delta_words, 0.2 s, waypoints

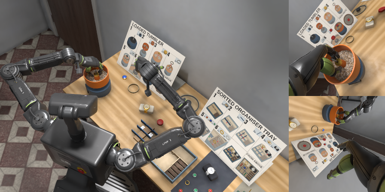R 22 1164 999, 52 55 66, -86 31 41, 96, tips 15 -12 123, 21 106 124, 4 106 125, -13 107 122, -28 104 102. L -292 1379 1130, 4 100 3, -91 5 -41, 31, tips 15 -26 124, 24 -71 125, 5 -72 126, -9 -41 57, -22 -41 52. Base. Camera 1522, -1 82 58, 100 1 0

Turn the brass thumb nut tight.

R right 0t500500500i500500500r500500500 L right 2 near 1 ccw 20 open 1t500501500i500500500m500500500r500501504l501502502 B500500500
